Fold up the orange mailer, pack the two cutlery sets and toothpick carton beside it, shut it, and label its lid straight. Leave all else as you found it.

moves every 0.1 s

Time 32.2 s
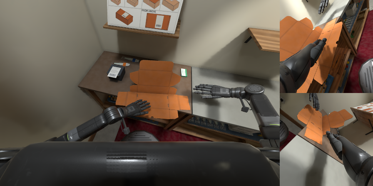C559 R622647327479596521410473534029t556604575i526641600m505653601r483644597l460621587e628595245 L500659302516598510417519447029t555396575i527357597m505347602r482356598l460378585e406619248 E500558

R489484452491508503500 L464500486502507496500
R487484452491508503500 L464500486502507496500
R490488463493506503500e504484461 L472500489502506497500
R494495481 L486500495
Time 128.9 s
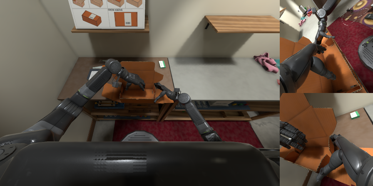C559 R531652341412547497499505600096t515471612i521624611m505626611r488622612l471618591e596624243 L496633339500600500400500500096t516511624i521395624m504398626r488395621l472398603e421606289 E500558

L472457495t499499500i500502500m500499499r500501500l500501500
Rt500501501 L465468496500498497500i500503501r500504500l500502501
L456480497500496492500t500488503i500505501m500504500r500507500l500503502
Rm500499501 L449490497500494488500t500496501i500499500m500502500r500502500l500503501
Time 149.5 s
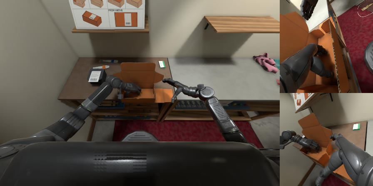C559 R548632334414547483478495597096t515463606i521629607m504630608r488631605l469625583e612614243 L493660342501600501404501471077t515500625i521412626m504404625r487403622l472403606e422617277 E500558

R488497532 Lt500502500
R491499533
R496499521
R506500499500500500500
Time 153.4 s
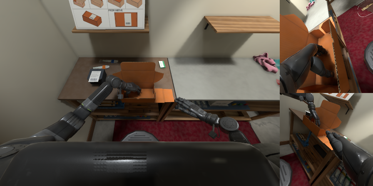C559 R575651300458589516451462579030t558603574i527644597m504653602r482645597l461621588e611602201 L493660342501600501404501471077t515500625i521412626m504404625r487403622l472403606e422617277 E500558

R493531498508504494500t497501501l499501498
R489547495512507491500l499502497
R489552495514508490500t501500500
R491552498512507491500
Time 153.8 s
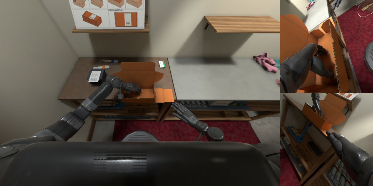C559 R572669299470589535453455576030t557604574i527644597m504653602r482645598l460621588e596610195 L493660342501600501404501471077t515500625i521412626m504404625r487403622l472403606e422617277 E500558

R494553503508504494500
R497545511503502496500t499500500
R499529520
R499512525500500499500t498501500
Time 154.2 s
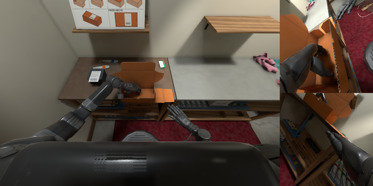C559 R571685304475588540453453575030t557603574i527644597m504653602r482645598l460621588e584619201 L493660342501600501404501471077t515500625i521412626m504404625r487403622l472403606e422617277 E500558

R499497525
R501483521499497499500e520498511
R503469515498493498500t499500500e535489507
R505460511497488498500e543484508
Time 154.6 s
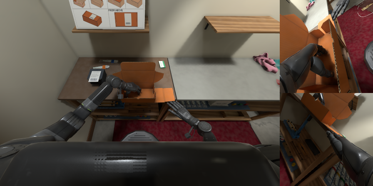C559 R572677311474589537448455572029t555604574i527644597m504652602r482645598l460621588e592619206 L493660342501600501404501471077t515500625i521412626m504404625r487403622l472403606e422617277 E500558

R502458509495485497500m500500501
R499459510495485496500t501500500
R494461510496484496500m500502498
R489464510496485497500m500502498
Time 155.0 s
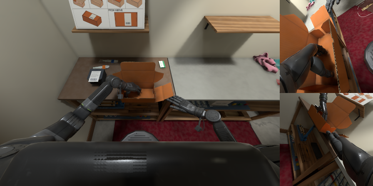C559 R571660314473593525430463561029t556604574i527644597m504651604r482645598l460621588e608612213 L493659342501600501404501471077t515500625i521412626m504404625r487403622l472403606e421617277 E500558

R483466510496486496500
R477471509496489496500t501500500m500502498
R472475507497492496500m501500499
R469480506497494496500t499500500m501500500
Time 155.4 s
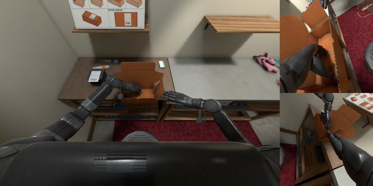C559 R562649316476596516420471552029t557604574i527644597m504651605r482645598l460621588e616609224 L493659342501600501404501471077t515500625i521412626m504404625r487403622l472403606e421617277 E500558

R466484506497495496500m501501498
R479489504498497497500m501503496
R504494500499498498500
R524497497m501504495
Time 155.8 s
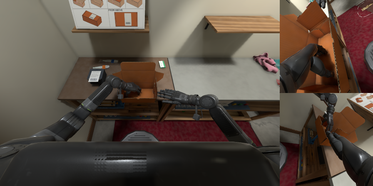C559 R559645316479597513417476550030t555604574i527644597m504654601r482645598l460621588e617609230 L493659341501600501404501471077t515500625i521412626m504404625r487403622l472403606e422617277 E500558

R531498496
R532499497e509488487
R531499497
R531498497
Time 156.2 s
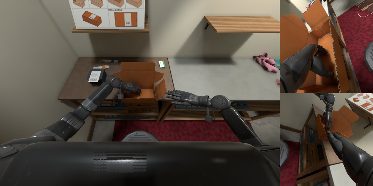C559 R571645314479597513417475549031t555604574i527644597m505656599r482645598l460621588e621604225 L493659342501600501404501471077t515500625i521412626m504404625r487403622l472403606e421617277 E500558

R531498497m500498502
R528501498501500503500m500498503
R521506501505501509500
R516509504508501514500
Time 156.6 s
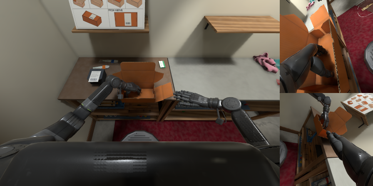C559 R582646313471594518420466548030t555604574i527644597m505654602r482645598l460621587e622602221 L493659342501600501404501471077t515500625i521412626m504404625r487403622l472403606e421617277 E500558

R514510505509501516500
R513509506509501515500
R512509505509501515500
R511508506509501515500
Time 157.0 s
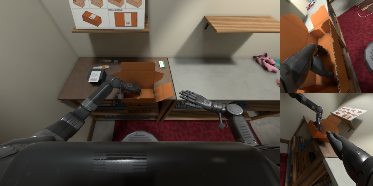C559 R587649315451581531431442543030t555604574i527644597m505654602r482645598l460621587e613610220 L493659342501600501404501471077t515500625i521412626m504404625r487403622l472403606e421617277 E500558

R510508507509501516500
R507506506507501512500
R503503504504500506500l500500499
hold
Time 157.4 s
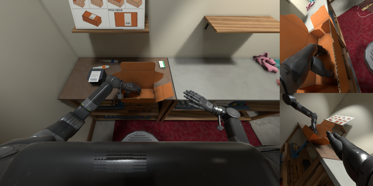C559 R589650317440570538440429537030t555604574i527644597m505654602r482645598l461620588e608616224 L493659342501600501404501471077t515500625i521412626m504404625r487403622l472403606e421617277 E500558

Rl500500499
Rl500500499
Rr500502498l500503497
Rt511492505i499495506m499498503r500501498
Rt523467521i498489512m499487511r501496504l500503497
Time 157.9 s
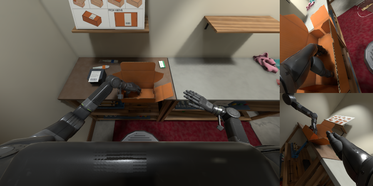C559 R589650317440571538440429537031t558602575i526643598m505653602r482645598l461621588e608616225 L493659342501600501404501471077t515500625i521412626m504404625r487403622l472403606e421617277 E500558

Rt513438538i496474521m499472519r502487512l503496505
Rt478416544i496473519m500461518r504473518l507490510
Rt441417528m500471511r504471515l509488511
Rt451448511i498487507m500484504l507488510
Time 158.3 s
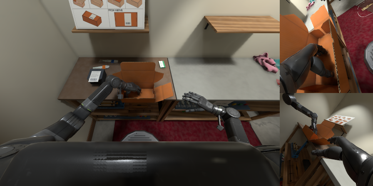C559 R589650317440571538440429537074t560528621i522616620m504617624r486622617l466615595e608616225 L493659342501600501404501471077t515500625i521412626m504404625r487403622l472403606e421617277 E500558

Rt469474498m500493501r501491503l504492506
Rt488490497r500497501
R499499502t494498499i500496501m500496499r500496500l501497502
R498498505m500496500r500496500
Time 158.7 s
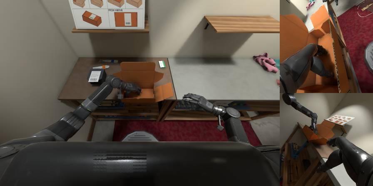C559 R589650317440571538440429538096t516489623i521604625m504606625r488606622l471604602e608616225 L493659342501600501404501471077t515500625i521412626m504404625r487403622l472403606e421617277 E500558

R496496507500500501500t499505501i500498500m500498500r500498500
R495495509i500502499r500496500l501498501
R494495509501500501500t500510502i500501500m500498500r500494500l500496502
R495495509501500501500t500503500i500504499r500499500l500501500
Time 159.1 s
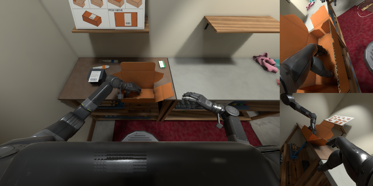C559 R588648320439570538441428537090t515495625i521598627m504603625r488600622l472600604e608616226 L493659342501600501404501471077t515500625i521412626m504404625r487403622l472403606e421617277 E500558

R495495509501500502500t500504500i500499499m500495500r500496500l500499501
R495495509i500494499m500495500r500495500l500495502
R494495509501500501500t500503500i500492499m500493500l501493503
R495494508501500501500t500503500i500498500r500495500l500494503
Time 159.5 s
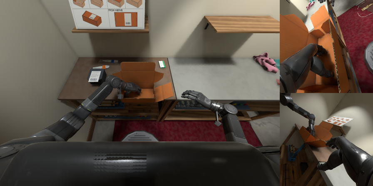C559 R586646323438568539442427536080t515500625i521593625m504597625r488596622l472596606e607617229 L493659342501600501404501471077t515500625i521412626m504404625r487403622l472403606e421617277 E500558

R495495508t500503500i500496500m500495500r500495500l500494502
R495495509500500501500t500503500i500496500m500495500r500495500l500495502
R494495509501500502500t500503500m500495500r500495500l500495501
R495495509t500503500i500496500m500495500r500495500
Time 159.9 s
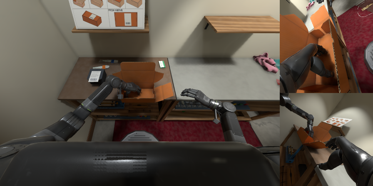C559 R584644326437566540444425535071t515503625i521589625m504590625r488589622l472589609e606618231 L493659342501600501404501471077t515500625i521412626m504404625r487403622l472403606e421617277 E500558

R495495509t500505500i500496500m500495500r500495500l500495500
R495495509500501501500t500503500i500496500m500495500r500495500
R495495509501501502500t500505500i501496500m500495500r500495500l500495500
R494495509t500508500i501495500m500495500r500495500
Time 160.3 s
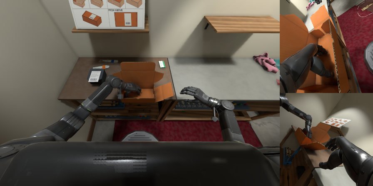C559 R582642328436565541445424535062t515507625i521584625m504584625r488583622l472584609e605618233 L493659342501600501404501471077t515500625i521412626m504404625r487403622l472403606e421617277 E500558

R494495509501500501500t500505500i500495500m500495500r500495500l500495500
R495495508t500503500i500495500m500495500r500495500l500496500
R495495508501500501500t500505500i500495500m500495500r500495500l500495500
R495495509t500504500i500495500m500495500r500495500l500496500
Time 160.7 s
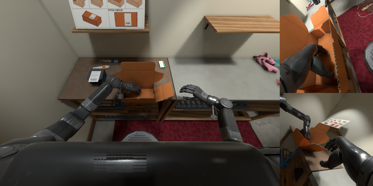C559 R580640332435563542447422534048t515514625i521577626m504577625r488576622l472577609e605619235 L493659341501600501404501471077t515500625i521412626m504404625r487403622l472403606e421617277 E500558

R494498509501500502500t500504500i500495500m500495500e499500506
R491515506503500505500t500505500e490506508
R486531503505500508500t500504500i500498500m500499500
R474533502504500508500t501512498i500493499m500497499
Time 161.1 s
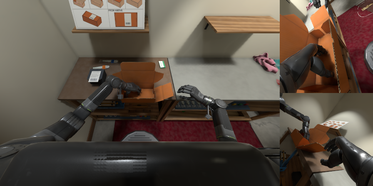C559 R577645334431556545452417530037t515520625i521572626m504573625r488573622l472575609e600622238 L493660342501600501404501471077t515500625i521412626m504404625r487403622l472403606e421617277 E500558

R467522503503499506500t500502500i500499500m500499500
R467506503501497502500
R472492503500495499500i500503500
R476483505498494496500t500498500
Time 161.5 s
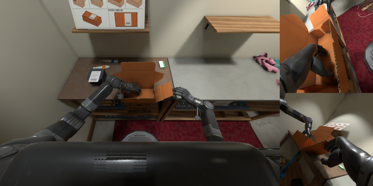C559 R564649334426552543455415526033t515523625i521571625m504571625r488573622l472575609e593625240 L493660341501600501404501471077t515500625i521412626m504404625r487403622l472403606e422617277 E500558

R478480506497493495500i500501500
R479480506497491493500
R478481507496489492500e516492514
R478483507496488490500
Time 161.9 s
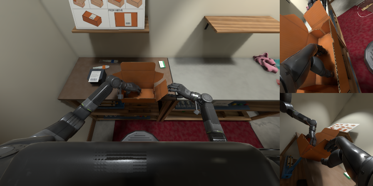C559 R555641336427561532444420523035t515522625i521572625m504571625r488573622l472575609e597623244 L493660341501600501404501471077t515500625i521412626m504404625r487403622l472403606e422617277 E500558

R477485508496487488500
R477490508496487487500
R477494508496487487500
R479498508497487487500m499501500
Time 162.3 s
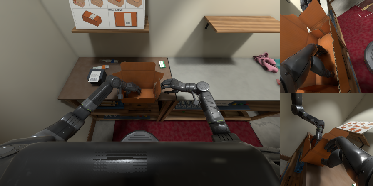C559 R546637338435574515427433515035t515522625i521572625m504571625r488573622l472575609e602619255 L493659341501600501404501471077t515500625i521412626m504404625r487403622l472403606e421617277 E500558

R479500508498487487500
R476502508498487487500
R473505506499488487500m500501500
R473511504499492489500
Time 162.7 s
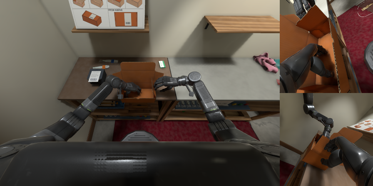C559 R537638340448585502415448502034t515522625i521570625m503572625r488573622l472575609e600615268 L493659341501600501404501471077t515500625i521412626m504404625r487403622l472403606e421617277 E500558

R477516502499497492500
R485513501500500496500
Ri500503501
hold
